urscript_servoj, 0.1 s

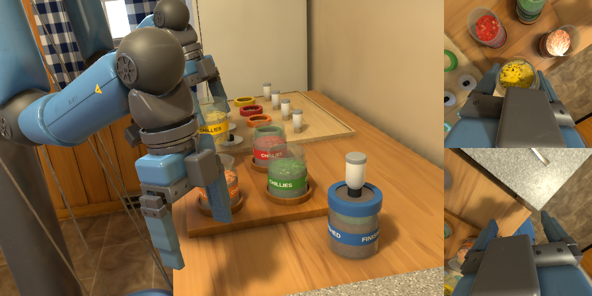R joints 36 -2 116 0 -106 0, 370 -431 125, 11 -8 -99, -60 -80 0, 94. L joints -41 1 118 0 -99 0, 395 -53 163, 27 -22 -94, -65 -76 -1, 77. Torso joints 829. Base. Camera 416 -825 410, -1 92 -39, 99 -4 -10
servoj([0.6366, -0.0329, 2.0283, -0.0008, -1.8539, 0.0055]) # right
rq_move(0) # right
servoj([-0.7099, 0.0119, 2.0672, -0.0073, -1.7256, -0.0039]) # left
rq_move(47) # left
set_torso([0.829])
set_base([0.000, 0.000, 0.0000])

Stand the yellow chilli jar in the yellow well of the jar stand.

servoj([-0.7283, -0.0283, 1.9896, 0.0022, -1.6092, -0.0016]) # left
rq_move(72) # left
set_base([0.000, 0.000, 0.0001])
